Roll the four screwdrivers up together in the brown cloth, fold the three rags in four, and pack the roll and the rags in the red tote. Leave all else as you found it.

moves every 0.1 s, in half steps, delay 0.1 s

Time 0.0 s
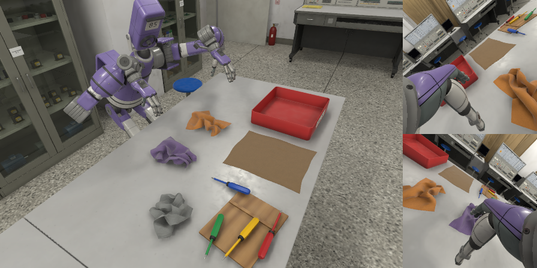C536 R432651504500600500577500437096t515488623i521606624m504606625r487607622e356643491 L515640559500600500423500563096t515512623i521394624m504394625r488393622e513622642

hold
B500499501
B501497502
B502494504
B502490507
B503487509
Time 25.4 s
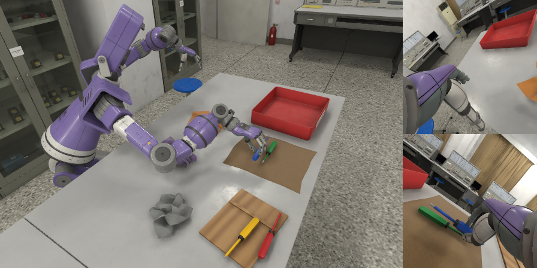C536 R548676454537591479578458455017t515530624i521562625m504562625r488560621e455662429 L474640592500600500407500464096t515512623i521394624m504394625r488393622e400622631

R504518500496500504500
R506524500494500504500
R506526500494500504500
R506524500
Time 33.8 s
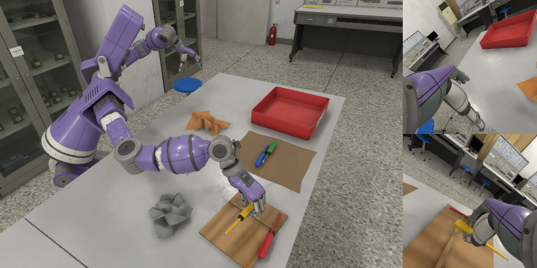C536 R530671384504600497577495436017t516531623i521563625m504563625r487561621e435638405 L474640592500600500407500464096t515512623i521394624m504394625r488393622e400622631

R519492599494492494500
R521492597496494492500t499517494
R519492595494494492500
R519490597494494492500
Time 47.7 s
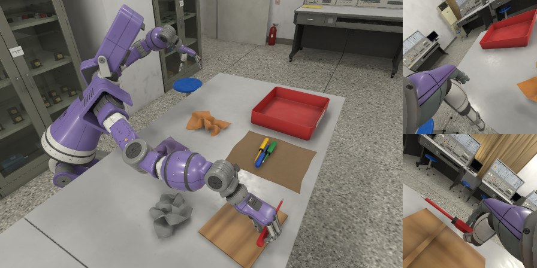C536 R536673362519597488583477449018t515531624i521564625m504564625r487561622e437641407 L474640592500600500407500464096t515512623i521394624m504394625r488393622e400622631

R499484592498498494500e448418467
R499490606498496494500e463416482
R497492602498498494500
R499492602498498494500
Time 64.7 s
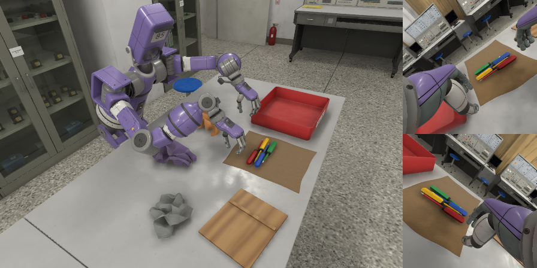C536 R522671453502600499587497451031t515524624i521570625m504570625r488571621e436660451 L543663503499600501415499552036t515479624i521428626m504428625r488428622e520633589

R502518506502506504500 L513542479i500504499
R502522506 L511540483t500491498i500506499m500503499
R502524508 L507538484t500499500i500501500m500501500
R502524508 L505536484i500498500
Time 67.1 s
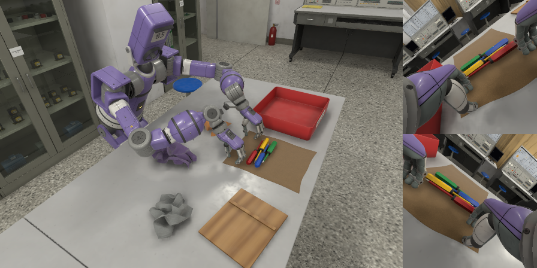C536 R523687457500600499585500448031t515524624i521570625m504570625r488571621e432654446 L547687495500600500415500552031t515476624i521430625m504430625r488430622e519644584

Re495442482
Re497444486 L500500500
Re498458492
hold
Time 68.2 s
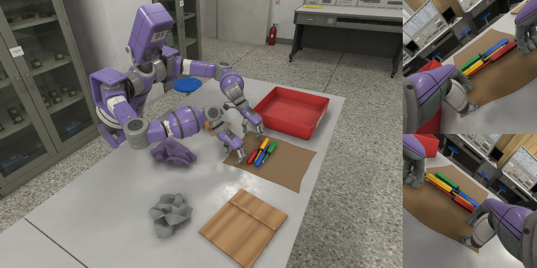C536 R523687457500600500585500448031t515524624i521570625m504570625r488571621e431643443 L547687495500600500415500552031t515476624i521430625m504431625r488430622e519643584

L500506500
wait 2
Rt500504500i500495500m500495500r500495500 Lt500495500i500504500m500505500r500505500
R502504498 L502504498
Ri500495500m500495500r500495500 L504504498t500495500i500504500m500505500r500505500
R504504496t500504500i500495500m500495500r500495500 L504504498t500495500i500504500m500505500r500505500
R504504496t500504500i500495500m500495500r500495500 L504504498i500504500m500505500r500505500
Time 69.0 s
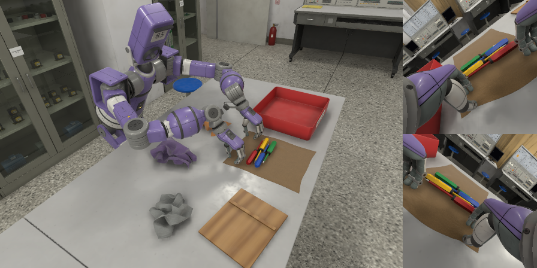C536 R524687457500600500585500448024t515527624i521565625m504565625r488566621e431643443 L548687495500600500415500552023t515472624i521434625m504435625r488434622e519644583

R504504496t500504500i500494500m500495500r500495500 L506504498t500495500i500504500m500505500r500505500
R504504496t500504500i500494500m500495500r500495500 L506504498t500495500i500504500m500505500r500505500
R504504496t500505500i500493500m500495500r500495500 L504504498t500495500i500504500m500505500r500505500
R506504498t500505500i500492499m500495500r500495500 L504504496t500495500i500505500m500505500r500505500
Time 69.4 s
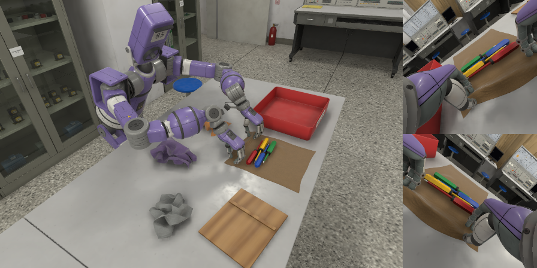C536 R524687456500600500585500448016t515529625i521561626m504559625r488560622e432643443 L548687495500600500415500552013t515467625i521438625m504440625r488441622e519644583

R506504498t500506500i500492499m500495500r500495500 L506504496t500495500i500505500m500505500r500505500
R504504498t500506500i500492499m500495500r500495500 Lt500495500i500505500m500505500r500505500
R504504496t500506500i500494500m500495500r500495500 L504504498t500494500i500505500m500505500r500506500
Rt500506500i500495499m500495500r500495500 L504504498t500494500i500505500m500505500r500506500
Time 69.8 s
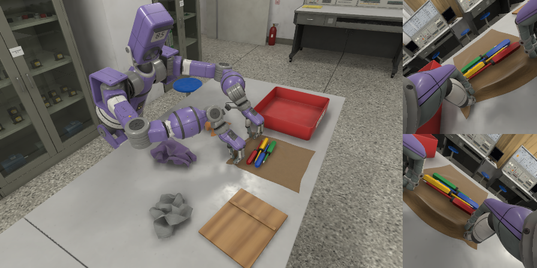C536 R525687455500600500585500448001t515536625i521551626m504552625r488553622e433643444 L549687494500600500415500552001t515462625i521444626m504447626r488448622e519643582

R504504498t500506500m500495500r500495500 Lt500493500i500506500m500506500
Rt500507499 Lt500494499i500507499
Rt500508499 L500506500500500500500t500495498i500505499m500502499
Rt500510497i499495498m500498498 Lt501479493i499512495m501507496
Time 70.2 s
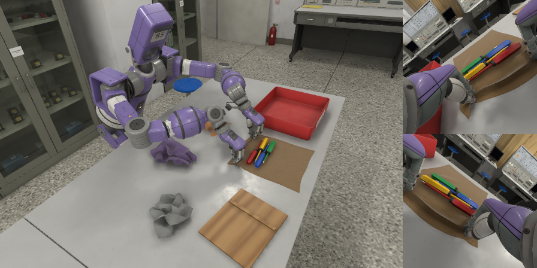C536 R526687455500600500585500448000t515540625i522549625m504547626r488548622e433643444 L550686494500600500415500552000t515461626i521447626m504450627r488453622e519643582

Rt502521491i498488494m501494496 Lt503465486i498519492m501511494
Rt504532483i497481490m501490494 Lt505456479i497524489m501514493
Rt505535481i496478489m501489494 Li497525488
Rm500489494
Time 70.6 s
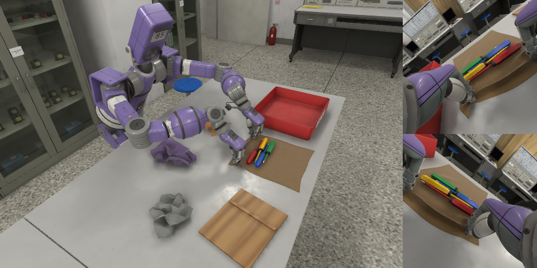C536 R526687455500600500585500448000t514545624i522549625m505547625r488547622e433643444 L550686494500600500415500552000t515460626i521447626m504450627r488453622e519643582

hold
Rt505532482
Ri496479489 Lm501513492
hold
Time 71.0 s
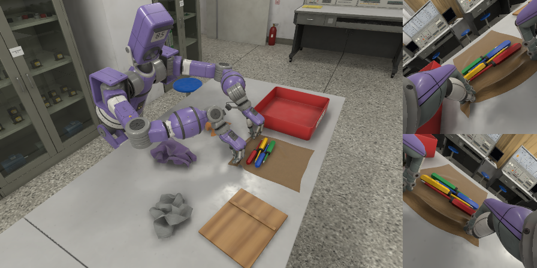C536 R526687455500600500585500448000t514546623i522548625m504547625r488547622e433643444 L550686494500600500415500552000t516458626i522447627m504451627r488453622e519643582

hold
R500500500t505522489i498489495m500497497r499505501
R500496500t502497498i500508501m499512501r499513501 L502506500
R502490500t502479502i500523501m500522501r499525502 L500504500
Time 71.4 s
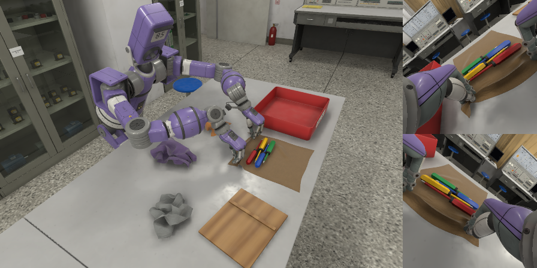C536 R526687455500600500585500448000t514546623i522549625m504547625r488548622e433643444 L550686494500600500415500552000t516458626i522447627m504451626r488453622e519643582

R502484500t501472502i498525500m499522501r500525500 L500504500
R502482500t500475502m501514500r501516499
R500484498i499509499m500511499r501507498 L500502502
R500488498
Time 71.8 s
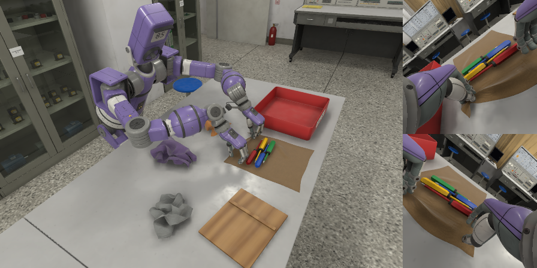C536 R526684455500600500586500448035t515522625i522573626m504570626r487575623e433642444 L550686494500600500415500552000t516458626i522447627m504451626r488453622e519643582

R500490500 L500500500
Ri500501500
hold
hold
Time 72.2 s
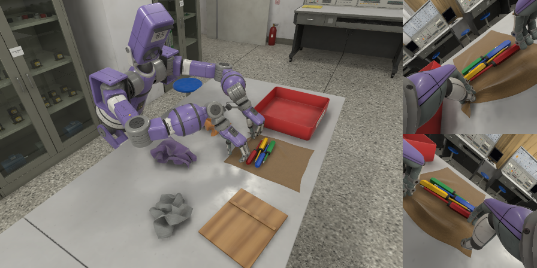C536 R526682455500600500585500448045t515517625i521577625m504577625r488577622e433641444 L550686494500600500415500552000t516458626i522447627m504451626r488453622e519643582

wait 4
R500506500
R500514500502500502500
R500518500
R500518500
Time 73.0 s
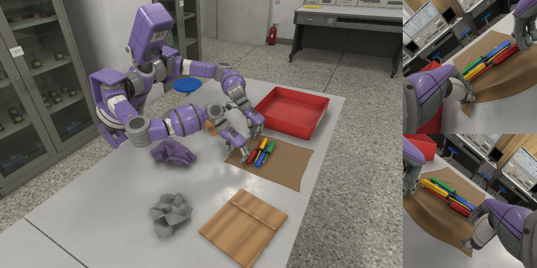C536 R526684455500600500585500448045t515517625i521577625m504577625r488577622e433642444 L550686494500600500415500552000t516458626i522447627m504451626r488453622e519643582

R498514500
R498512500500500502500
R500510500
R500508500
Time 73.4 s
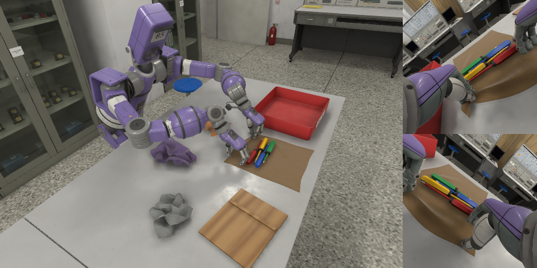C536 R526686455499600501585501448045t515517625i521577625m504577625r488577622e433643444 L550686494500600500415500552000t516458626i522447627m504451626r488453622e519643582

hold
hold
Rt500504499i500498500m500498500r500497500
R500506498t500506499i500495500m500496500r500495500
Rt500505500r500495500
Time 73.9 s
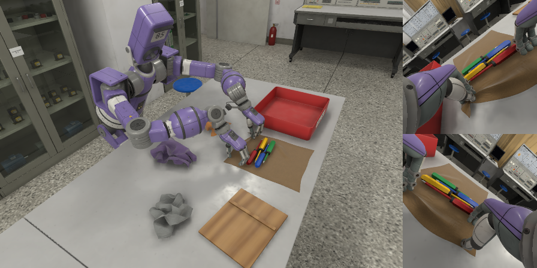C536 R526687455499600500586501448044t515518624i521576625m504577625r488576622e433644444 L550686494500600500415500552000t516458626i522447627m504451626r488453622e519643582

Rt500504500i500496500m500496500r500495500
Ri500496500m500496500r500495500
Rt500504500i500496500m500496500r500495500
Ri500496500m500496500r500495500
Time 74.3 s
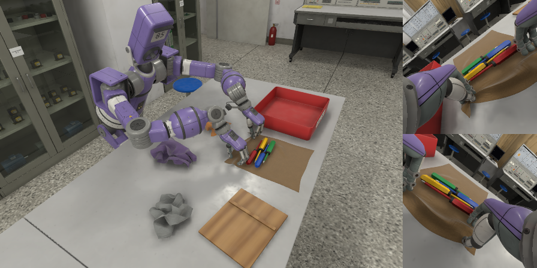C536 R526687455499600500586501448034t515523624i521572625m504572625r488570622e433644444 L550686494500600500415500552000t516458626i522447627m504451626r488453622e519643582

Rt500503500i500495500m500496500r500495500
Rt500504500m500496500r500495500
Rt500504500i500495500m500496500r500495500
Rt500504500i500495500m500496500r500495500
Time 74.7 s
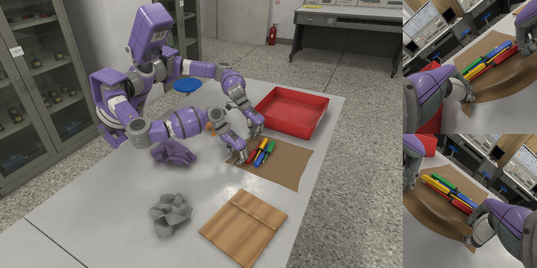C536 R526687455499600500586501448026t515526624i521568625m504567625r488563622e433644444 L550686494500600500415500552000t516458626i522447627m504451626r488453622e519643582

Rt500504500i500495500m500496500r500495500
Rt500504500i500495500m500496500r500495500
Rt500504500i500494500m500496500r500495500
Rt500504500i500494500m500496500r500495500
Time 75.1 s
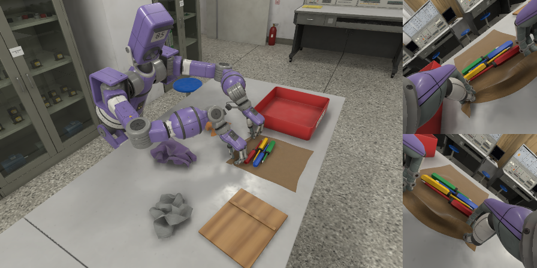C536 R526687455499600500586501448015t515532624i521563626m504561625r488556622e433644444 L550686494500600500415500552000t516458626i522447627m504451626r488453622e519643582

Rt500504500i500494499m500496500r500495500
Rt500504500i500493499m500496500r500495500
Rt500505500m500496501r500495500
Rt500506500i500494500m500496500r500496500
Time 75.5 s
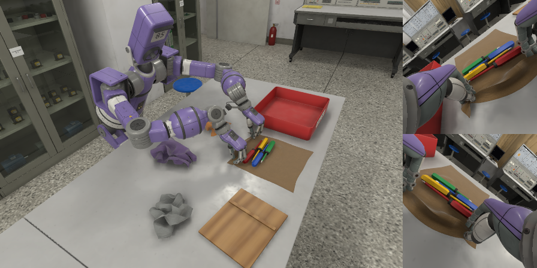C536 R526687455499600501586501448007t515535625i521557626m504556625r488550622e433644444 L550686494500600500415500552000t516458626i522447627m504451626r488453622e519643582

Rt500506500i500494500m500495500
Rt500507500i500494500m500494500
Rt501505499i499493498m500494500
Rt501507498i499495498m500498499
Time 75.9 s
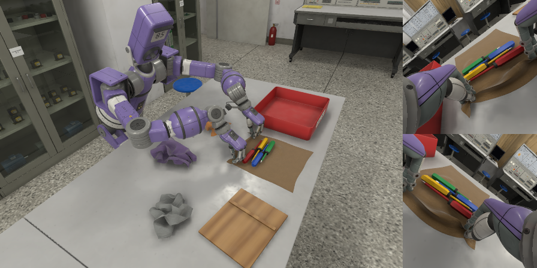C536 R526686455499600501586501448001t514537626i522553626m504552626r488547622e433643444 L550686494500600500415500552000t516458626i522447627m504451626r488453622e519643582

Rt502521493i499489496m501494497
Rt504534486i498483493m501491495
Rt506542479i497479489m501488493
hold
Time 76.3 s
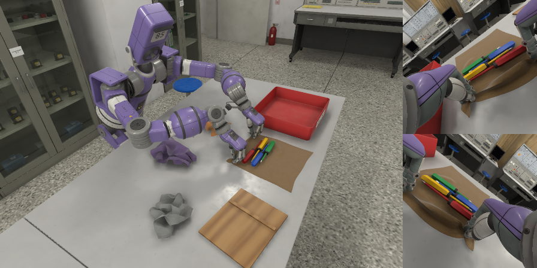C536 R526687455499600501586501448000t514537626i522550625m503551626r488547622e433644444 L550686494500600500415500552000t516458626i522447627m504451626r488453622e519643582

R500508500t506541480
Ri496477489
R502508498
R502508496
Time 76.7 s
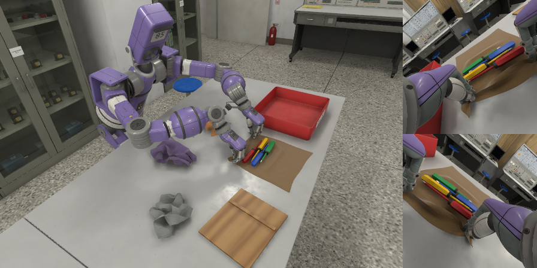C536 R526687455499600501586501448000t514541625i522552626m502549625r488547622e434644444 L550686494500600500415500552000t516458626i522447627m504451626r488453622e519643582

R504508496
R504508496m503490495
R504508496
R504506496
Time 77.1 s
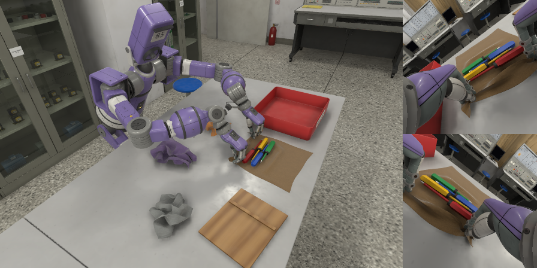C536 R527687455499600501586502448000t514541625i522552626m502549625r488547622e434644445 L550686494500600500415500552000t516458626i522447627m504451626r488453622e519643582

R504506496i496476488
hold
R502506498
R502506498
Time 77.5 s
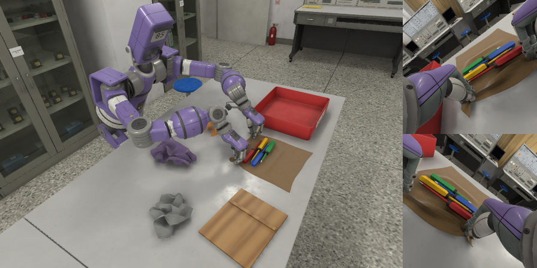C536 R527687454499600501586502448000t514541625i522552626m502549625r488547622e434643445 L550686494500600500415500552000t516458626i522447627m504451626r488453622e519643582

hold
R500504498
Re500494498
hold
hold
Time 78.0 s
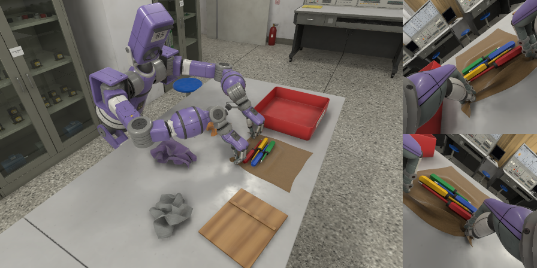C536 R528687454499600501586502448000t514541625i522553626m502549625r488547622e435643445 L550686494500600500415500552000t516458626i522447627m504451626r488453622e519643582

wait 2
R500502498
R500496498498500498500 L502494500500500498500
R500490500498500496500 L504488498498500496500
R498482500496500494500 L504484498496500496500
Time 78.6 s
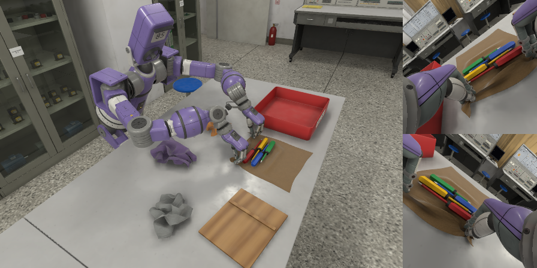C536 R528686454500600500586500448000t514542625i522553626m502549625r488547622e434642444 L550685494501600500415501552000t516458626i522447627m504451626r488453622e519643582

R498478500496500494500 L504482498496500496500
R500478500496500494500 L504480496498500496500
R502480498 L506480496498500496500
R504480498498500498500 L508482494
